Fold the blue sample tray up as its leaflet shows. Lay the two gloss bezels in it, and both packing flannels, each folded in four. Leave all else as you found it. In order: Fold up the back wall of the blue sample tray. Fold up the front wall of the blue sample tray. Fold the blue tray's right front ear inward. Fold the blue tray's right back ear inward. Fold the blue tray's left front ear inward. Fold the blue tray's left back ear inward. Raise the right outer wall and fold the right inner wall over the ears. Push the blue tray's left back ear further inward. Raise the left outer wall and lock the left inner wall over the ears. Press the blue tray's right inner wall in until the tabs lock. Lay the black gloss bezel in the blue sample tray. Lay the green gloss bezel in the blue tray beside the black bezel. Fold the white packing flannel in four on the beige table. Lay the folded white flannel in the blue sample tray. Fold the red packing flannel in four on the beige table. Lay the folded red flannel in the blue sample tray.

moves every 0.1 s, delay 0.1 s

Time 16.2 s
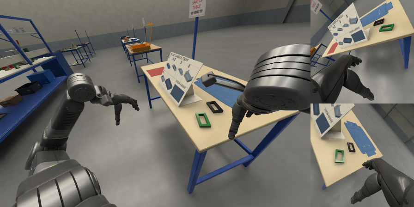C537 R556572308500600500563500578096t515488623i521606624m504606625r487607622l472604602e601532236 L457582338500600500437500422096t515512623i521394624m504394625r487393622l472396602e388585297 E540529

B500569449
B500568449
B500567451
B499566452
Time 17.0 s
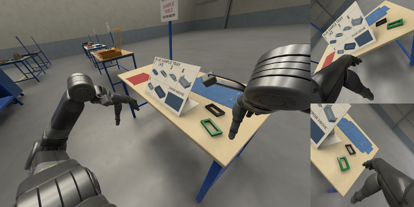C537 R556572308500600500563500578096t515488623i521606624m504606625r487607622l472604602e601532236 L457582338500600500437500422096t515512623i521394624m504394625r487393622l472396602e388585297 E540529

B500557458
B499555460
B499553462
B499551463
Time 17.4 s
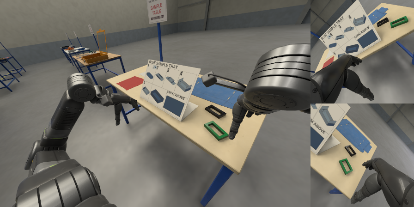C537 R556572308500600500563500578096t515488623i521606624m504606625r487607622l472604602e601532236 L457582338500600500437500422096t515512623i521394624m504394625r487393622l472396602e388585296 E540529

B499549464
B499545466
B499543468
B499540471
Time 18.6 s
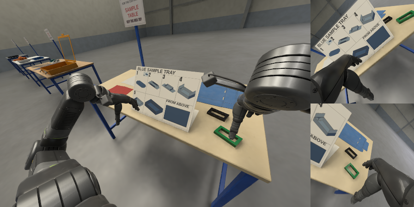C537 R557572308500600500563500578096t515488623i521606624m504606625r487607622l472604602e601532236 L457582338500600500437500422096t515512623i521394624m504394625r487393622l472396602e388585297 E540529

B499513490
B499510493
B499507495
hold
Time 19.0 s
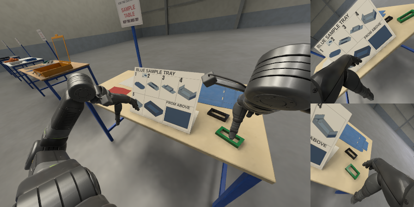C537 R557572307500600500563500578096t515488623i521606624m504606625r487607622l472604602e601532236 L457582338500600500437500422096t515512623i521394624m504394625r487393622l472396602e388585296 E540529

hold
hold
hold
hold
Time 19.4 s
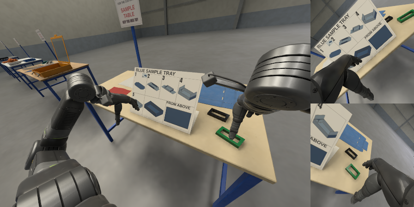C537 R556572308500600500563500578096t515488623i521606624m504606625r487607622l472604602e601532236 L457582338500600500437500422096t515512623i521394624m504394625r487393622l472396602e388585297 E540529

hold
B500499501
B500496502
B500493505
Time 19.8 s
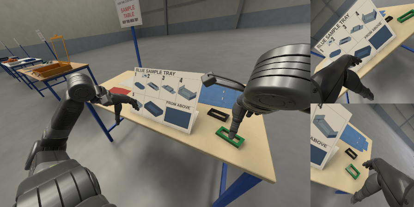C537 R556572308500600500563500578096t515488623i521606624m504606625r487607622l472604602e601532236 L457582338500600500437500422096t515512623i521394624m504394625r487393622l472396602e388585296 E540529

B500489508
B500485511
B500480513
B500477515
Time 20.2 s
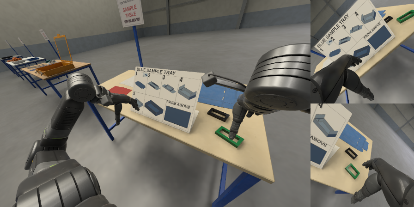C537 R557572307500600500563500578096t515488623i521606624m504606625r487607622l472604602e601532236 L457582338500600500437500422096t515512623i521394624m504394625r487393622l472396602e388585296 E540529

B501473518
B501470521
B501466523
B501462525
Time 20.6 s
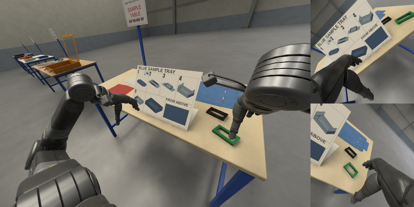C537 R557572307500600500563500578096t515488623i521606624m504606625r487607622l472604602e601532236 L457582338500600500437500422096t515512623i521394624m504394625r487393622l472396602e388585297 E540529

B501459528
B501456530
B502452532
B502450534
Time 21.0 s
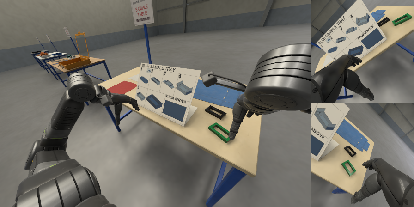C537 R557572307500600500563500578096t515488623i521606624m504606625r487607622l472604602e601532236 L457582338500600500437500422096t515512623i521394624m504394625r487393622l472396602e388585296 E540529

B502447536
B502444538
B502441540
B503439542
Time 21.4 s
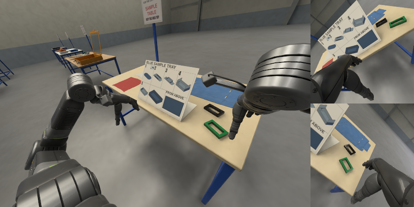C537 R557572307500600500563500578096t515488623i521606624m504606625r487607622l472604602e601532236 L457582338500600500437500422096t515512623i521394624m504394625r487393622l472396602e388585296 E540529

B503436543
B503434545
B503432546
B503430548
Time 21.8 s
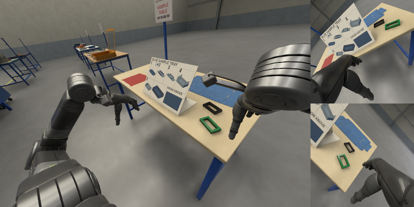C537 R557572308500600500563500578096t515488623i521606624m504606625r487607622l472604602e601532236 L457582338500600500437500422096t515512623i521394624m504394625r487393622l472396602e388585297 E540529

B504427549
B504427550
B504426550
B504423552
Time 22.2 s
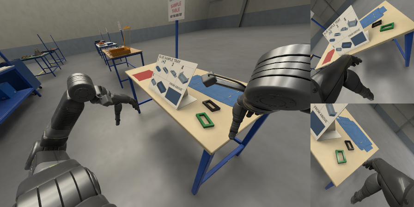C537 R557571308500600500563500578096t515488623i521606624m504606625r487607622l472604602e601532236 L457582338500600500437500422096t515512623i521394624m504394625r487393622l472396602e388585297 E540529

B504423552
B504421554
B504422553
B504420554
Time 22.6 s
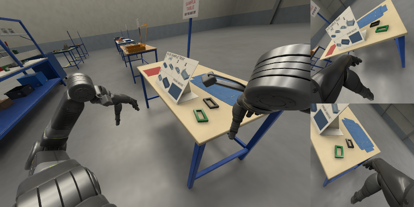C537 R556572308500600500563500578096t515488623i521606624m504606625r487607622l472604602e601532236 L457582338500600500437500422096t515512623i521394624m504394625r487393622l472396602e388585297 E540529

B504419555
B504421554
B505419555
B505420555
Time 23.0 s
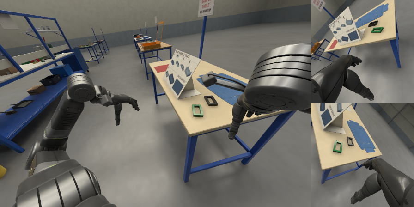C537 R556572308500600500563500578096t515488623i521606624m504606625r487607622l472604602e601532236 L457582338500600500437500422096t515512623i521394624m504394625r487393622l472396602e388585297 E540529

B504421554
B504421554
B504422553
B504423553
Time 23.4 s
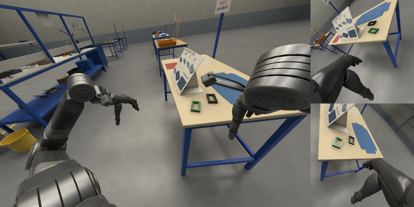C537 R556572308500600500563500578096t515488623i521606624m504606625r487607622l472604602e601532236 L457582338500600500437500422096t515512623i521394624m504394625r487393622l472396602e388585297 E540529

B504424552
B504425550
B504426550
B503429548
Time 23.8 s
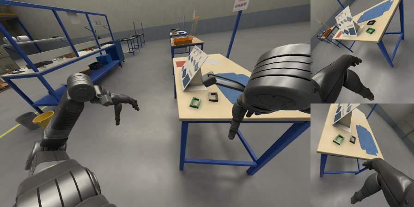C537 R556572308500600500563500578096t515488623i521606624m504606625r487607622l472604602e601532236 L457582338500600500437500422096t515512623i521394624m504394625r487393622l472396602e388585297 E540529

B503431547
B503432546
B503434545
B503438542
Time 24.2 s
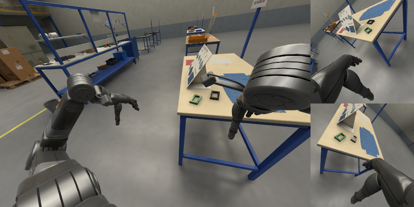C537 R556572308500600500563500578096t515488623i521606624m504606625r487607622l472604602e601532236 L457582338500600500437500422096t515512623i521394624m504394625r487393622l472396602e388585297 E540529

B503440541
B502443539
B502444538
B502448535
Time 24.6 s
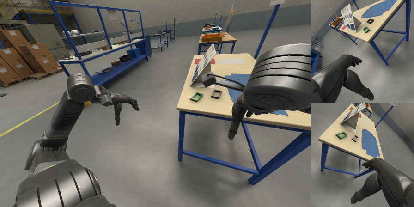C537 R556572308500600500563500578096t515488623i521606624m504606625r487607622l472604602e601532236 L457582338500600500437500422096t515512623i521394624m504394625r487393622l472396602e388585296 E540529

B502451533
B501454531
B501458529
B501461527
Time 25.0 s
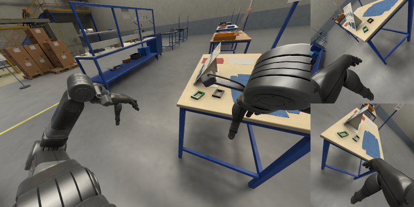C537 R556572308500600500563500578096t515488623i521606624m504606625r487607622l472604602e600532237 L457582339500600500437500422096t515512623i521394624m504394625r487393622l472396602e387585297 E540529

B501464525
B501467522
B501471519
B500475517
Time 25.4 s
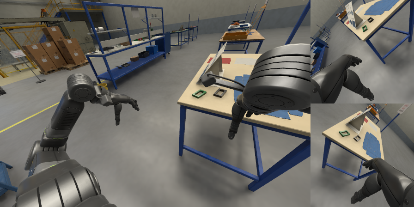C537 R556572308500600500563500578096t515488623i521606624m504606625r487607622l472604602e601532237 L457582338500600500437500422096t515512623i521394624m504394625r487393622l472396602e388585297 E540529

B500479515
B500482512
B500486509
B500490507
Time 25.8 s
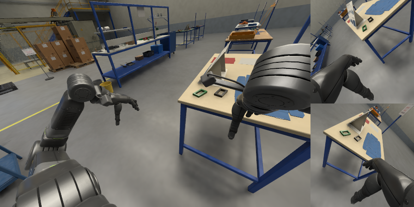C537 R556572308500600500563500578096t515488623i521606624m504606625r487607622l472604602e601532237 L457582339500600500437500422096t515512623i521394624m504394625r487393622l472396602e388585297 E540529

B500494504
hold
B500497502
B500494504
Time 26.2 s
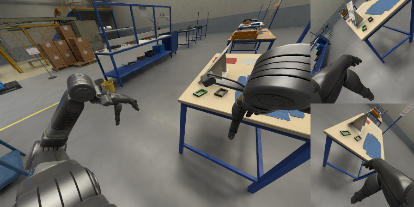C537 R556572308500600500563500578096t515488623i521606624m504606625r487607622l472604602e600532237 L457582339500600500437500422096t515512623i521394624m504394625r487393622l472396602e387585297 E540529

B500489507
B500485509
B500481513
B500477516
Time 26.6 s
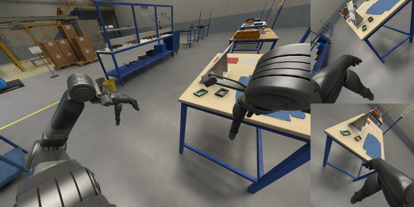C537 R557572307500600500563500578096t515488623i521606624m504606625r487607622l472604602e601532236 L457582338500600500437500422096t515512623i521394624m504394625r487393622l472396602e388585296 E540529

B500472518
B500468520
B499465523
B499461526
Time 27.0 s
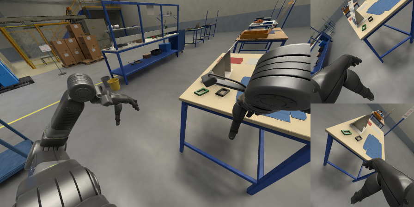C537 R557572307500600500563500578096t515488623i521606624m504606625r487607622l472604602e601532236 L457582338500600500437500422096t515512623i521394624m504394625r487393622l472396602e388585296 E540529

B500457528
B501453530
B501449533
B500447535
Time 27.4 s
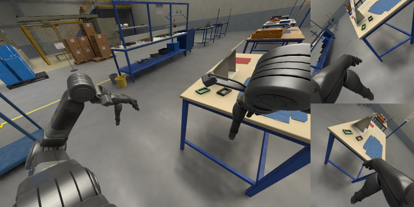C537 R557572307500600500563500578096t515488623i521606624m504606625r487607622l472604602e602532236 L457582338500600500437500422096t515512623i521394624m504394625r487393622l472396602e388585296 E540529

B500443538
B500441539
B501437541
B501435542
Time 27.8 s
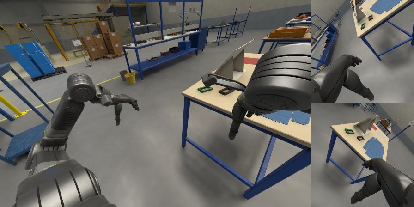C537 R557572307500600500563500578096t515488623i521606624m504606625r487607622l472604602e601532236 L457582338500600500437500422096t515512623i521394624m504394625r487393622l472396602e388585297 E540529

B501432544
B501431545
B502429547
B502427548
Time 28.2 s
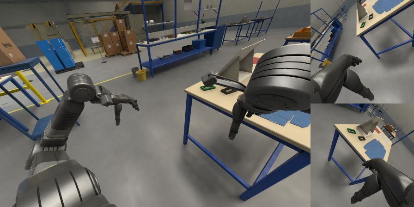C537 R557572308500600500563500578096t515488623i521606624m504606625r487607622l472604602e601532236 L457582338500600500437500422096t515512623i521394624m504394625r487393622l472396602e388585297 E540529

B501425549
B501424549
B501423550
B502422551
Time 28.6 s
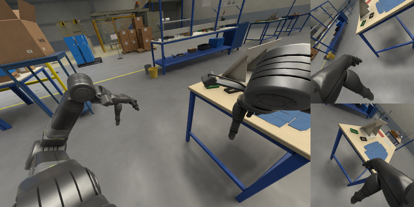C537 R556572308500600500563500578096t515488623i521606624m504606625r487607622l472604602e601532236 L457582338500600500437500422096t515512623i521394624m504394625r487393622l472396602e388585297 E540529

B502421553
B502421552
B502419553
B502419552
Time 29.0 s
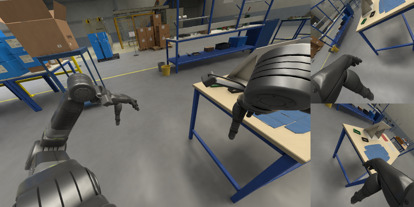C537 R556572308500600500563500578096t515488623i521606624m504606625r487607622l472604602e601532236 L457582338500600500437500422096t515512623i521394624m504394625r487393622l472396602e388585297 E540529

B502421551
B501422551
B502423551
B502423551
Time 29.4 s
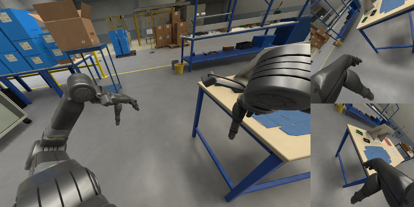C537 R556572308500600500563500578096t515488623i521606624m504606625r487607622l472604602e601532237 L457582338500600500437500422096t515512623i521394624m504394625r487393622l472396602e388585297 E540529

B502424550
B501425549
B501428547
B501430546
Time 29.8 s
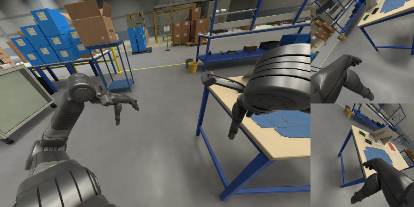C537 R556572308500600500563500578096t515488623i521606624m504606625r487607622l472604602e601532236 L457582338500600500437500422096t515512623i521394624m504394625r487393622l472396602e388585297 E540529

B501432545
B501433544
B501436541
B501439539
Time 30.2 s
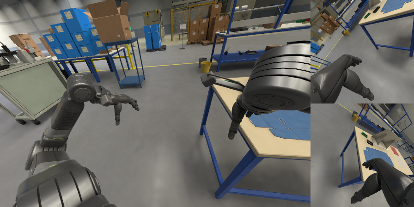C537 R556572308500600500563500578096t515488623i521606624m504606625r487607622l472604602e601532236 L457582338500600500437500422096t515512623i521394624m504394625r487393622l472396602e388585297 E540529

B500441538
B500445536
B500448535
B501452532
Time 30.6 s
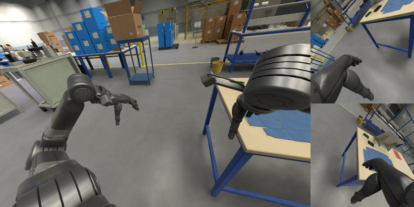C537 R556572308500600500563500578096t515488623i521606624m504606625r487607622l472604602e601532236 L457582338500600500437500422096t515512623i521394624m504394625r487393622l472396602e388585297 E540529

B500455529
B500458527
B500462525
B500466522
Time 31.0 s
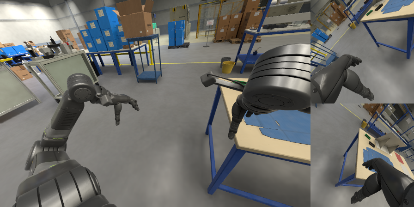C537 R556572308500600500563500578096t515488623i521606624m504606625r487607622l472604602e600532236 L457582338500600500437500422096t515512623i521394624m504394625r487393622l472396602e388585296 E540529

B500470520
B500474517
B500479514
B499483511
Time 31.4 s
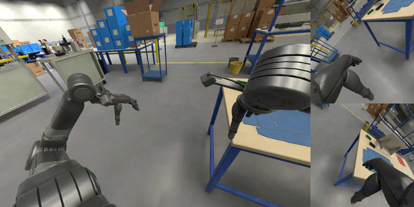C537 R556572308500600500563500578096t515488623i521606624m504606625r487607622l472604602e600532237 L457582339500600500437500422096t515512623i521394624m504394625r487393622l472396602e387585297 E540529

B499487509
B500491506
B500495503
hold
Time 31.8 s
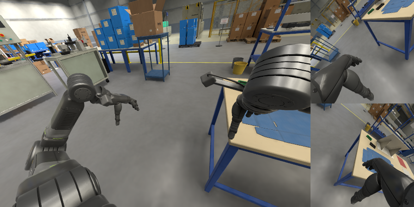C537 R556572308500600500563500578096t515488623i521606624m504606625r487607622l472604602e600532237 L457582339500600500437500422096t515512623i521394624m504394625r487393622l472396602e388585297 E540529

hold
hold
hold
hold
